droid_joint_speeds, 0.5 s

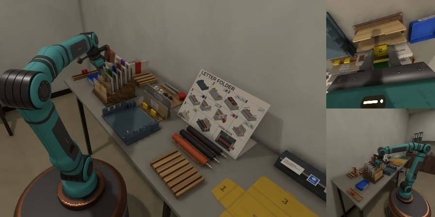R joints -42 -19 118 -11 72 50, 408 262 163, 24 -2 -97, 8 100 0, 39. Camera -162 -809 802, 58 56 -59, 72 -69 6

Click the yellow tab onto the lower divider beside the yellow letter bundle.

[0.01, 0.00, 0.03, 0.00, -0.03, 0.00, 0.74]
